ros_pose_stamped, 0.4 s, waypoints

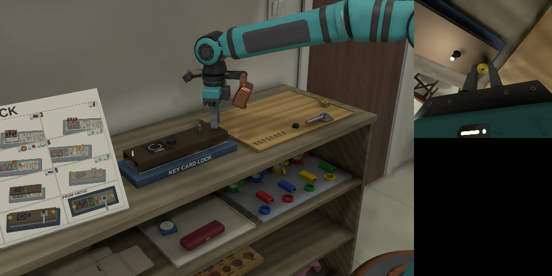R 715 108 83, 0 0 -100, 42 -91 0, 23. Base. Camera 32 1051 592, 54 -72 -43, -81 -59 -4
pose: {position: {x: 0.7148, y: 0.1077, z: 0.0825}, orientation: {x: 0.977, y: 0.213, z: 0.000, w: 0.001}}
gripper: {position: 0.0231}
base: {forward: 0.0000, left: 0.0000, turn_left: 0.000}

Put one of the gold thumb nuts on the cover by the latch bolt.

pose: {position: {x: 0.7146, y: 0.1083, z: 0.0830}, orientation: {x: 0.848, y: 0.530, z: -0.001, w: -0.003}}
gripper: {position: 0.0353}
base: {forward: 0.0000, left: -0.0002, turn_left: 0.000}
